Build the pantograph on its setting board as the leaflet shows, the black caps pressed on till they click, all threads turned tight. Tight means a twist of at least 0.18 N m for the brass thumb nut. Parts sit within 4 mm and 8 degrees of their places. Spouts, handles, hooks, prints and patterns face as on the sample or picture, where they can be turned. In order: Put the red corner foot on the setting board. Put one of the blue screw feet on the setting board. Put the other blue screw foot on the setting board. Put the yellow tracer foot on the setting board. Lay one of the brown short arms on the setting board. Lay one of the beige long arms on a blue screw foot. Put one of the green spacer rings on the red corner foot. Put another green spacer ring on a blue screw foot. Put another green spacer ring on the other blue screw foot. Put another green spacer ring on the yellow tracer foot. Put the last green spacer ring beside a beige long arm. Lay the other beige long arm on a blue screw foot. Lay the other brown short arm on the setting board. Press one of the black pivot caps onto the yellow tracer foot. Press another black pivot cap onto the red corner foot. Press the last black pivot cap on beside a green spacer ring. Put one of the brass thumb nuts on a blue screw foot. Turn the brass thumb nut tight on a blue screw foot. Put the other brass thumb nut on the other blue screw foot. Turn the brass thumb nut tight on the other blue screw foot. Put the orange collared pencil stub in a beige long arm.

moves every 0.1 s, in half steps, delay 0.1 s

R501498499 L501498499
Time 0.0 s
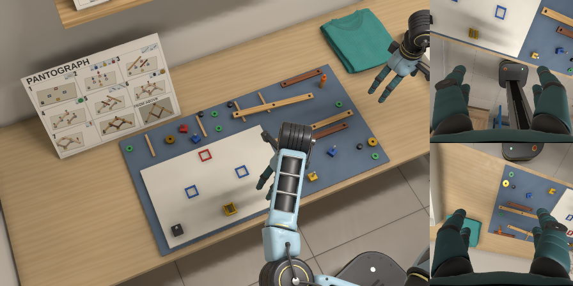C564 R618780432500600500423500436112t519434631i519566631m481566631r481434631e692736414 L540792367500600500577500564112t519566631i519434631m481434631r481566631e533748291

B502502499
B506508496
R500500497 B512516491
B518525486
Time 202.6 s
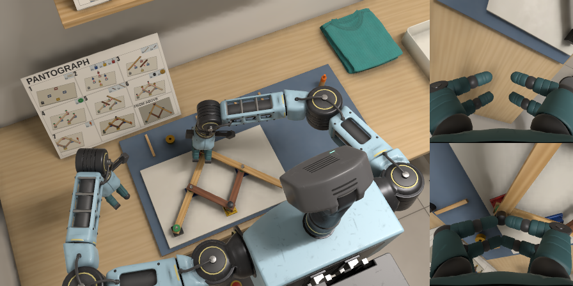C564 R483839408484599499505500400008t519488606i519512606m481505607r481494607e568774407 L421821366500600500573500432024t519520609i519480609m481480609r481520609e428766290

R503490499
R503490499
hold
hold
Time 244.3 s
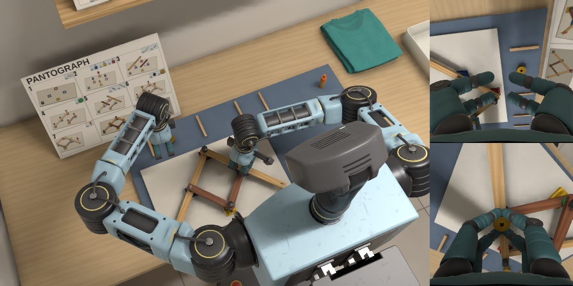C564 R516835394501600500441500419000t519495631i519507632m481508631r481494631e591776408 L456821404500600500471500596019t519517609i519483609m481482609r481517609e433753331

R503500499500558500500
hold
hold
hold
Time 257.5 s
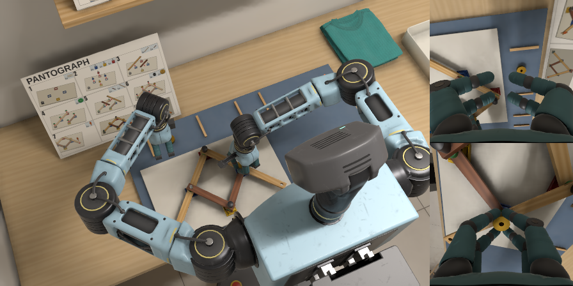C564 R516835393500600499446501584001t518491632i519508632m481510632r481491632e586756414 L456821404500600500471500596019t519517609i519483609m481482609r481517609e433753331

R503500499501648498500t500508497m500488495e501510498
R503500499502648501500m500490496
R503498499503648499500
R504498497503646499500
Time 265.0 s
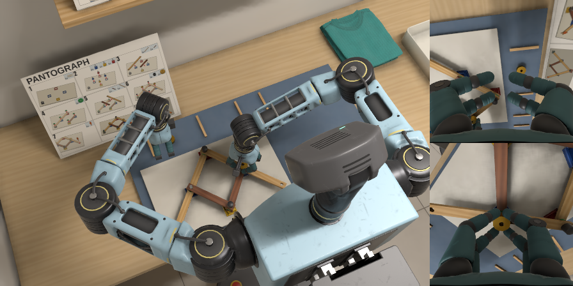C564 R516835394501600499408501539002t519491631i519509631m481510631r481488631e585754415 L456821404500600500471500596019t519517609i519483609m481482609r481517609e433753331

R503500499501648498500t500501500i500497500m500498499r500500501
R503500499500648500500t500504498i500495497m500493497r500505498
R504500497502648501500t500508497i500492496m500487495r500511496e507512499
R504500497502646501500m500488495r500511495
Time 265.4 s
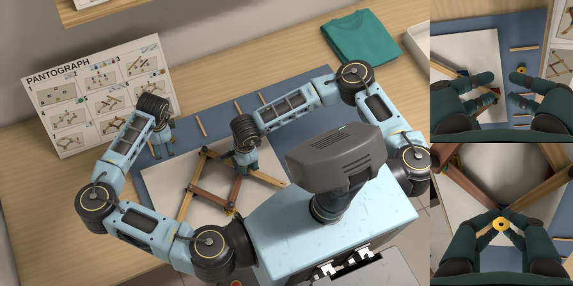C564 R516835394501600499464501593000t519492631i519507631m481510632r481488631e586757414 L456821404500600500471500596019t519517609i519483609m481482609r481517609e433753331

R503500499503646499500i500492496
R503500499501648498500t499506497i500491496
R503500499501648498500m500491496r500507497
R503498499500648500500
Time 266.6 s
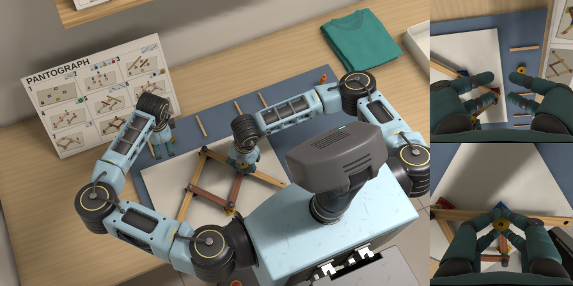C564 R517835394501600499589499454000t519494630i519507630m481507631r481492630e589766412 L456821404500600500471500596019t519517609i519483609m481482609r481517609e433753331

R503498499500646500500
R503500499500646500500
R503500499501648498500e503524490
R503500499501648498500
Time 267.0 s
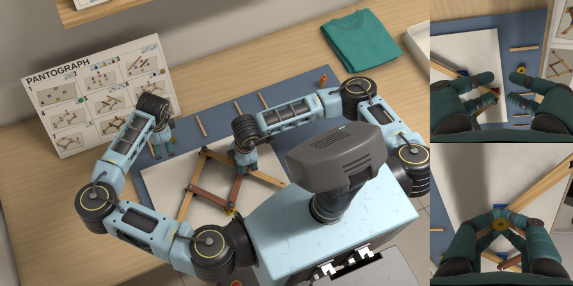C564 R516835394500600499529499404000t519494630i519507630m481507631r481492630e590771411 L456821404500600500471500596019t519517609i519483609m481482609r481517609e433753331

R503498499501648498500
R503500499501648498500
R503500499503640499500
R504500497503602499500
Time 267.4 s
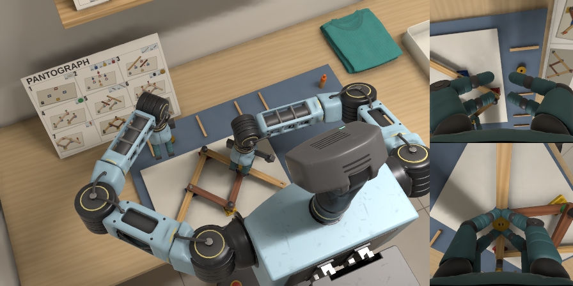C564 R516835394501600499451500413000t519494630i519507630m481507631r481492630e591775409 L456821404500600500471500596019t519517609i519483609m481482609r481517609e433753331

R504498497500560500500
hold
Rt499504499i500494498m500494498r500504499
hold
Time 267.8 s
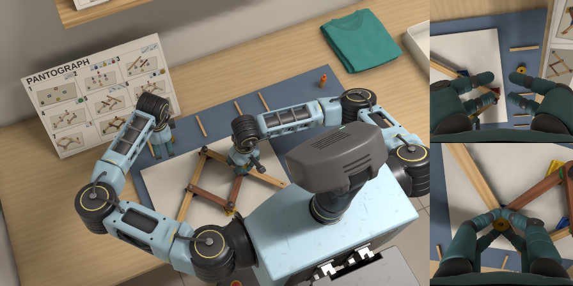C564 R516835393501600499418500443000t519494630i519507630m481507631r481492630e591778407 L456821404500600500471500596019t519517609i519483609m481482609r481517609e433753331

hold
R503500499500496500500i500494497
R503500499500490500500t499501499i500498498m500498498r500501499
R503500499500484500500t499494499i500505499m500505499r500495500
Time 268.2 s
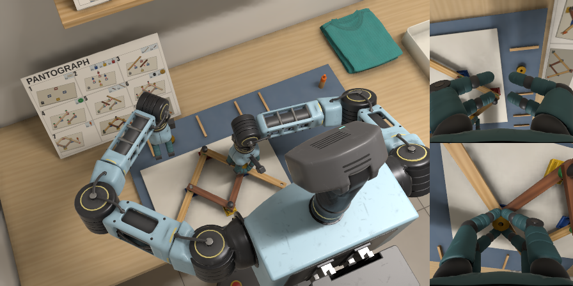C564 R516835393501600499418500443000t519493631i519507631m481507631r481492630e592778407 L456821404500600500471500596019t519517609i519483609m481482609r481517609e433753331

R503500499500474500500t500490500i500510500m500510500r500491501
R503498499500440500500t500489500i500511501m500511501r500491501
R503498499499402502500i500510501m500510501r500491501
R503498499499374502500t500497500i500505500m500505500r500496500
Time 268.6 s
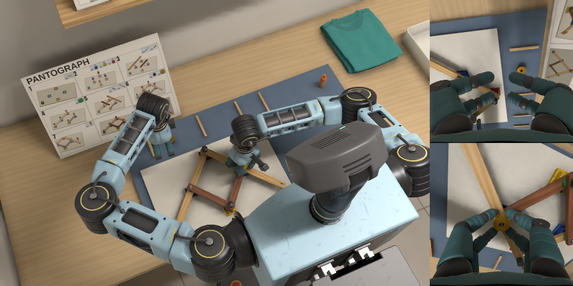C564 R517835393501600499431500427016t519484631i519515631m481515631r481484631e591777408 L456821404500600500471500596019t519517609i519483609m481482609r481517609e433753331

R503500499499360502500i500501500m500501500r500499500
R503500499499356502500
R503498499500354500500
R503498499500352500500
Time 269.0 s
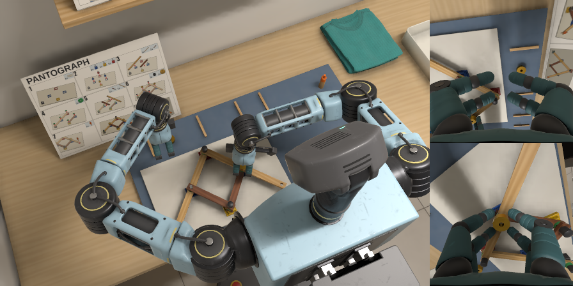C564 R517835394501600499499499400020t519482631i519518631m481518631r481482631e591773410 L456821404500600500471500596019t519517609i519483609m481482609r481517609e433753331

R503498499500352500500
R501498498499352502500
R503498499499352502500
R503498499499352502500
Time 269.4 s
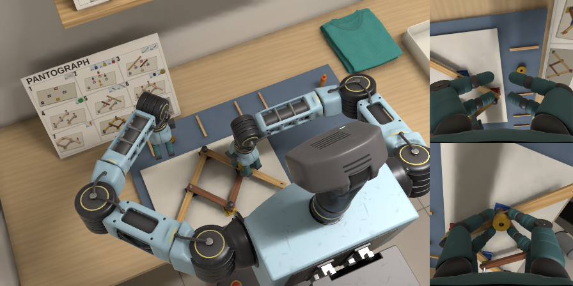C564 R516835394501600500572499430020t519482631i519518631m481518631r481482631e590768412 L456821404500600500471500596019t519517609i519483609m481482609r481517609e433753331

R503500499499352502500
R503500499499354502500
R503500499500354500500
R503498499500352500500
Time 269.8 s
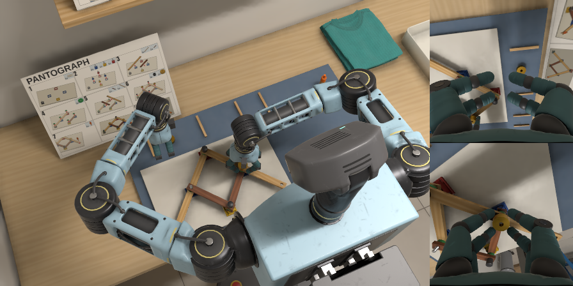C564 R517835394500600500600500504020t519482631i519518631m481518631r481482631e589764413 L456821404500600500471500596019t519517609i519483609m481482609r481517609e433753331

R501498498500352500500
R503498499497352501500
R503498499497352501500
R503498499497352501500
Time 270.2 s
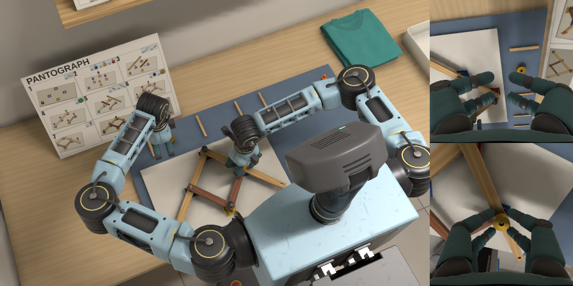C564 R516835393501600500566500575020t519482631i519518631m481518631r481482631e587761414 L456821404500600500471500596019t519517609i519483609m481482609r481517609e433753331

R503498499499354502500
R503500499499354502500
R503500499499352502500
R501500498499352502500
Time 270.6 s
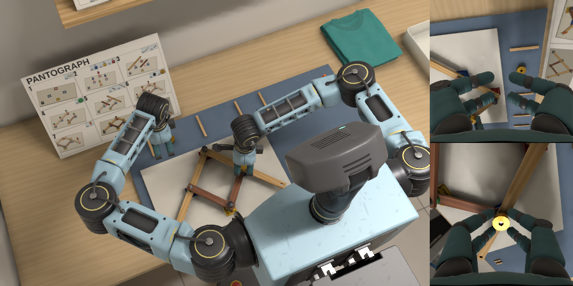C564 R517835394501600499492501600020t519482631i519518631m481518631r481482631e587758414 L456821404500600500471500596019t519517609i519483609m481482609r481517609e433753331

R503498499500352500500
R503498499500352500500
R503498499500352500500
R503500499499352502500
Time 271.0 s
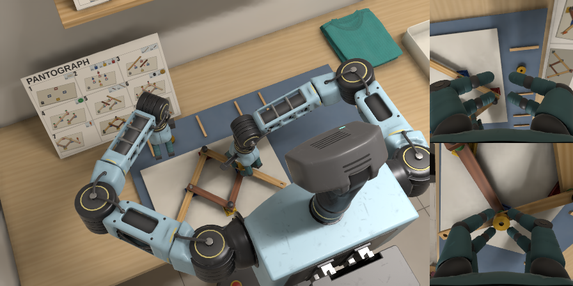C564 R516835394501600500422501563020t519482631i519518631m481518631r481482631e585755414 L456821404500600500471500596019t519517609i519483609m481482609r481517609e433753331

R503500499497360501500
R503500499498398499500
R503498499500442500500
hold
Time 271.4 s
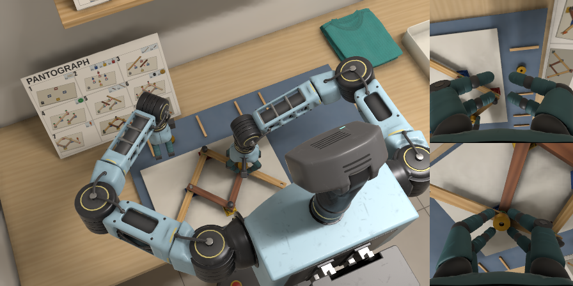C564 R517835394501600499400501499020t519482631i519518631m481518631r481482631e585753415 L456821404500600500471500596019t519517609i519483609m481482609r481517609e433753331

hold
R503498499500498500500
hold
hold
R501500498500504500500t500504500i500495500m500495500r500505500
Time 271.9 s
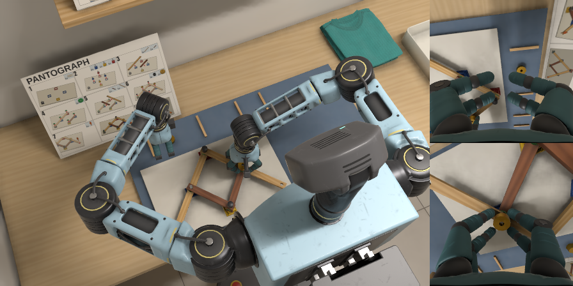C564 R517835394501600500400501493020t519482631i519518631m481518631r481482631e585753415 L456821404500600500471500596019t519517609i519483609m481482609r481517609e433753331

R503500499500508500500
R503498499500514500500t500504500m500495500
R503498499500526500500t500504500i500495500m500495500r500505500
R504498497500560500500t500504500i500495500m500495500r500505500
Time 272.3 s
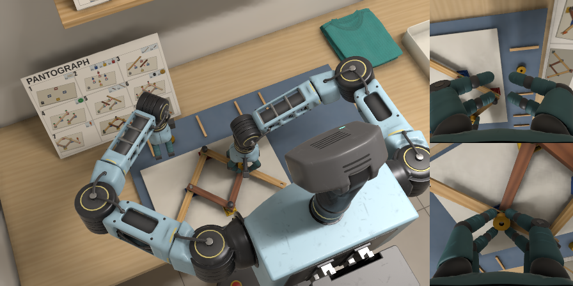C564 R516835394501600499400501498011t519486631i519513631m481513631r481486631e585753414 L456821404500600500471500596019t519517609i519483609m481482609r481517609e433753331

R504500497502596501500t500504500i500495500m500495500
R503500499502624501500t500504500i500495500m500495500r500505500
R503500499502636501500t500504500i500495500m500499500r500505500
R503500499500642500500i500495500r500505500
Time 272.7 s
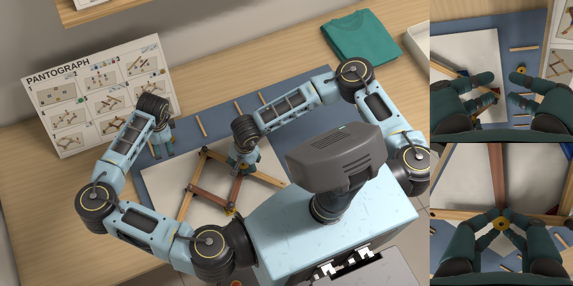C564 R517835394501600500407501538003t519490631i519509631m481510631r481490631e585754415 L456821404500600500471500596019t519517609i519483609m481482609r481517609e433753331

R503500499501644498500t500501499i500496498m500495498r500503498e503510499
R503500499501644498500t500504497i500491495m500489495r500507496
R503500499501644498500t500507496i500487493m500484493r500512494
R503500499502644501500r500513494
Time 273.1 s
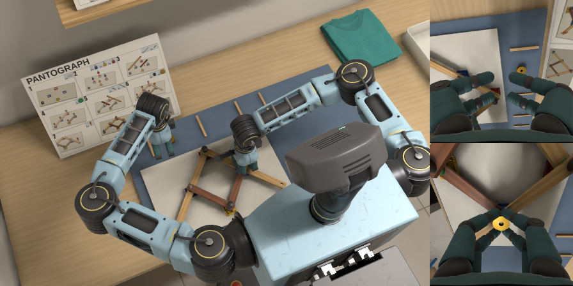C564 R516835394501600499470501595000t519492630i519507631m481508631r481492631e586756414 L456821404500600500471500596019t519517609i519483609m481482609r481517609e433753331

R504500497502644501500m500489495
R504498497502644501500
R502498496500644500500
R503498499501644498500
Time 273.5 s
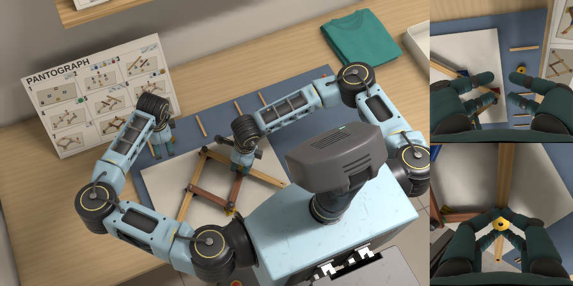C564 R517835393500600499546500589000t519492630i519506630m481506630r481493631e587758414 L456821404500600500471500596019t519517609i519483609m481482609r481517609e433753331

R503500499501644498500
R503500499501644498500
R503500499503644499500
R501498498503646499500
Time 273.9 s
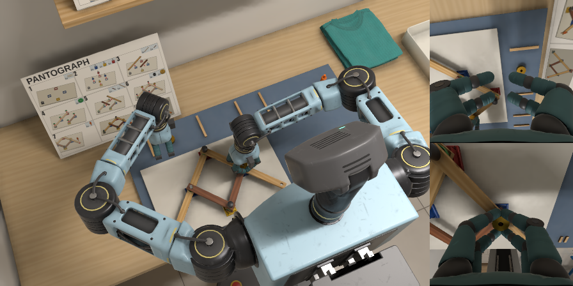C564 R517835394501600499595499530000t519492630i519506630m481506630r481493631e588762414 L456821404500600500471500596019t519517609i519483609m481482609r481517609e433753331

R503498499503646499500
R503498499500644500500
R503498499500644500500
R503500499501644498500
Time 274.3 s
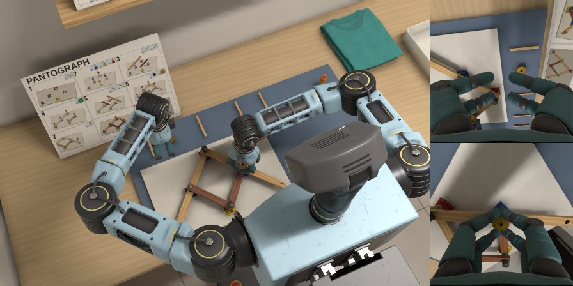C564 R516835393501600499589499454000t519492630i519506630m481506630r481493631e589765413 L456821404500600500471500596019t519517609i519483609m481482609r481517609e433753331

R503500499503644499500
R503500499503644499500
R503498499503644499500
R503498499501644498500
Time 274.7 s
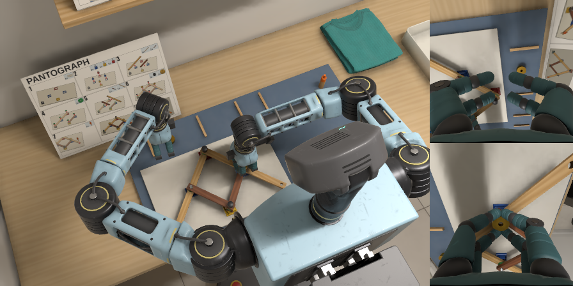C564 R516835393501600500530500405000t519492630i519506630m481506630r481493630e590770411 L456821404500600500471500596019t519517609i519483609m481482609r481517609e433753331

R503500499500644500500
R504500500500644500500e505524489
R504500500500638500500
R504498500501602498500
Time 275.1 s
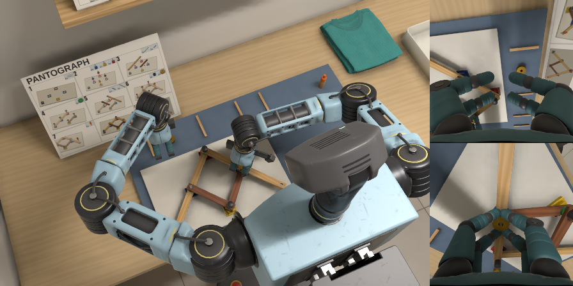C564 R516836393500600499454500411000t519492630i519505630m481507631r481494630e591774409 L456821404500600500471500596019t519517609i519483609m481482609r481517609e433753331

R503498499501560498500i500491496m500488494
hold
Rt499507497r500508496
hold
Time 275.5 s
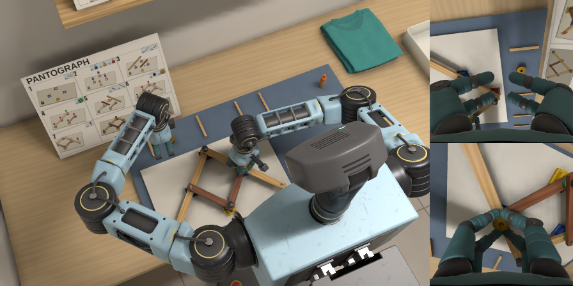C564 R516836393501600500426500432000t519492630i519505630m481508631r481496630e591776408 L456821404500600500471500596019t519517609i519483609m481482609r481517609e433753331

hold
R503498499500526500500
R503498499500548500500
R503498499500548500500
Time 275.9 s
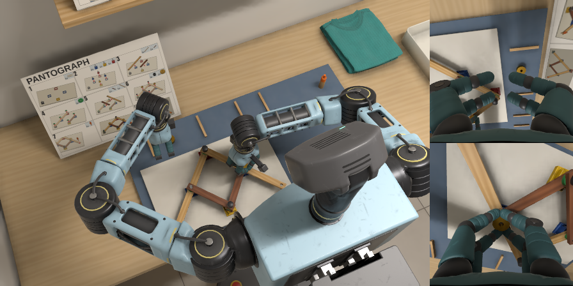C564 R516836393501600500423501437000t519492630i519505630m481508631r481496630e591776408 L456821404500600500471500596019t519517609i519483609m481482609r481517609e433753331

hold
Ri501493497r501507497
Ri500491495m500486494r500508495
hold
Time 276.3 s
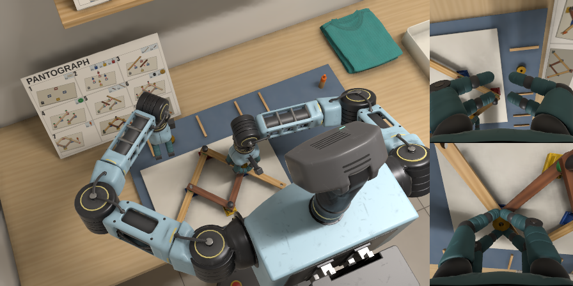C564 R516836393501600499413501450000t519492630i519504630m481509631r481496630e591778408 L456821404500600500471500596019t519517609i519483609m481482609r481517609e433753331

hold
Lt500502503i500498503m500498502r500502503
Lt500512513i500488513m500489512r500512513
Lt500528521i500470521m500471521r500530521
Lt500539520i500459520m500459520r500542520
Lt500537511i500463512m500462512r500538512
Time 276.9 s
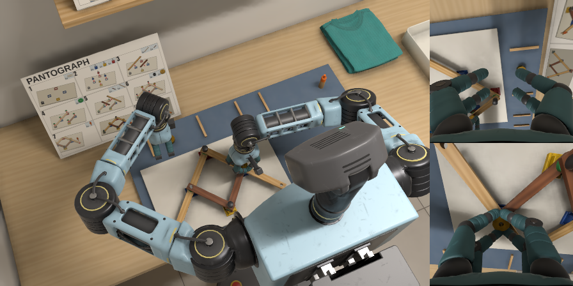C564 R516836393501600499413501450000t519491630i519504630m481509631r481496629e591778408 L456821404500600500471500596053t519535626i519467624m481467624r481533625e433753331

Lt500523502i500477503m500477503r500522503
Lt500511499i500487499m500487499r500512499
Lt500503499
hold
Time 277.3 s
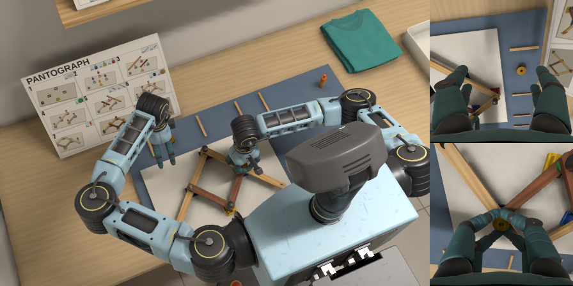C564 R516836393501600499413501450000t519491630i519504630m481509631r481496629e591778408 L456821404500600500471500596112t519566631i519436631m481436631r481563632e433753331

Rt500506498i500494496m500489495r500506497 Lt500488500i500512500m500512500r500489500
Rt500497500i500504499m500499498r500496500
Rt500489501i500515501m500510500r500485502 Lt500489500
Rt499486501i500518502m500514500r500481502 Lt500490499i500510499m500510499r500490499
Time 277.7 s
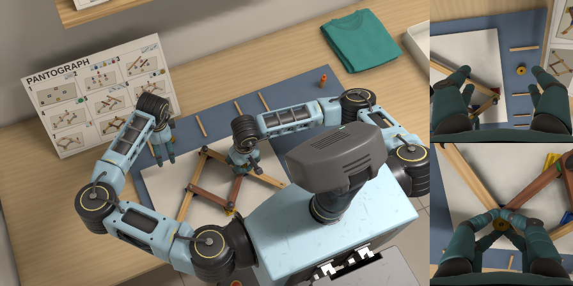C564 R516836393501600499413501450000t519490630i519505629m481510631r481496629e591778408 L456821404500600500471500596095t519555632i519444632m481444632r481556632e433753331

Rt499488501i500520503m500514501r500479503 Lt500490500i500511500m500511500r500490500
Rt500495500i500519502m500508500r500479502 Lt500489500i500511500m500511500r500490500
Rt500499500i500507501m500503500r500492501 Lt500489500i500512500m500512500r500489500
Ri500501500r500499500 Lt500489500i500511500m500511500r500489500
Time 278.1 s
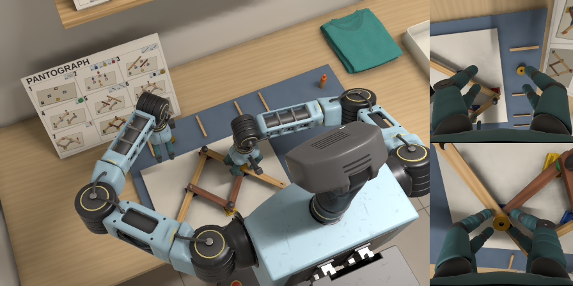C564 R516835393501600499413501451030t519478631i519524631m481523631r481476631e591778408 L456821404500600500471500596073t519544632i519455631m481456631r481546632e433753331

R503500499i500497500r500503500 Lt500489500i500512500m500512500r500489500
Lt500488500i500512500m500512500r500489500
Lt500488500i500512500m500512500r500489500
Lt500488500i500512500m500512500r500488500
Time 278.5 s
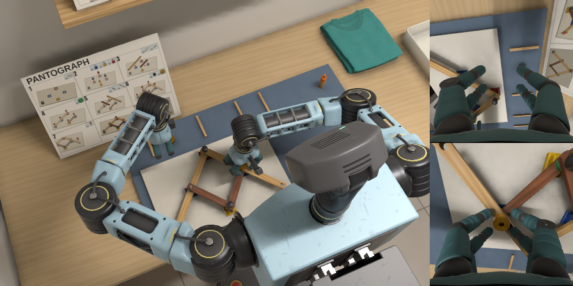C564 R516835394501600499413501451029t519478631i519523631m481523631r481477631e591778408 L456821404500600500471500596046t519530632i519468631m481468631r481534632e433753331

Lt500494500i500506500m500506500r500488500
Lt500495500i500506500m500506500r500494500
Lt500498499i500502499m500502499r500498499
Lt500494498i500507498m500507498r500494498
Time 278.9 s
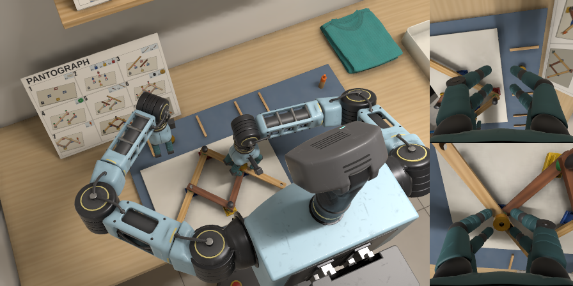C564 R516836394501600499413501451028t519478631i519523631m481523631r481477631e591778407 L456821404500600500471500596028t519521632i519477631m481477631r481523632e433753331

Lt500499500i500502500m500502500r500497500
hold
L504500500500496500500
L503500504500490500500t500501500
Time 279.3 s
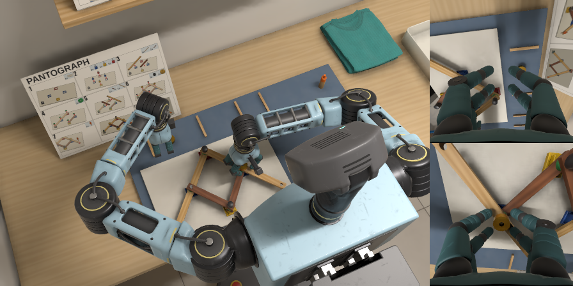C564 R516836394501600499413501451028t519478631i519523631m481523631r481477631e591778408 L456821404500600500471500596024t519519631i519480631m481480631r481520631e433753331

R503492499 L504502506500484500500
R503480499 L504504509500478500500
R510464507502494501500 L505504512500474500500
R524454523500484500500 L504504513500472500500
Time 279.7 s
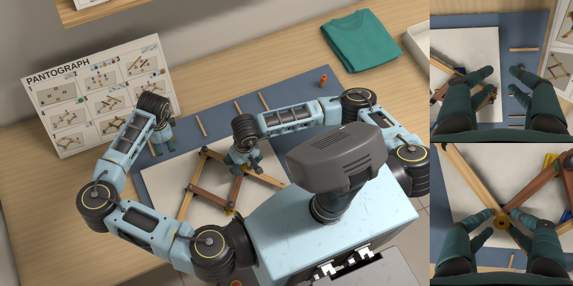C564 R516834394501600499413501451028t519478631i519523631m481523631r481477631e591777408 L456822405500600500463500593025t519520631i519479631m481480631r481520631e434754332

R539454542500472500500 L504504513500472500500
R554462558499460502500 L505504512500472500500
R564472568499454502500 L505504512500472500500
R570480575500450500500 L505504512500472500500
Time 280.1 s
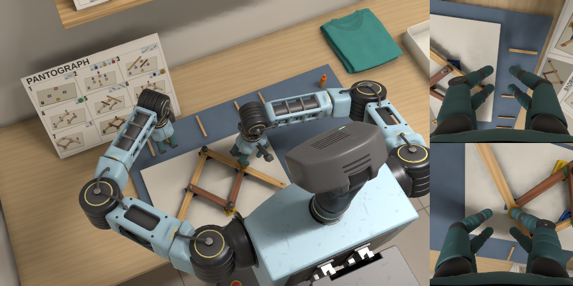C564 R522827400500600500421500438028t519478631i519523631m481523631r481477631e597773411 L456823407500600500449500586025t519520631i519479631m481480631r481520632e435754334

R571484576500448500500 L505506512500472500500
R570486578500448500500 L505506512500472500500
R569486577500448500500 L504506513502472501500
R569488577500448500500 L504504513502472501500
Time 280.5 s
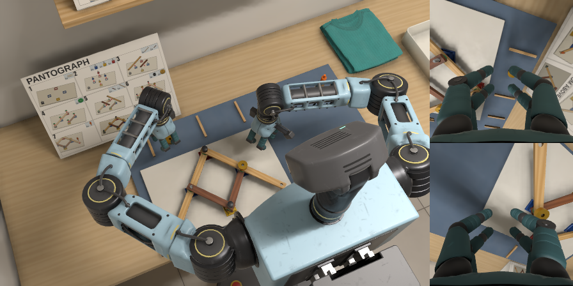C564 R532825411500600499439499421028t519478631i519523631m481523631r481477631e608769413 L457823409500600500438501578025t519520631i519479631m481480631r481520632e436755336

R569488577500446500500 L505504512500474500500
R571488576500446500500 L504504511500474500500
R571488576503446499500 L504504511500472500500
R569488577502448501500 L503504513500472500500
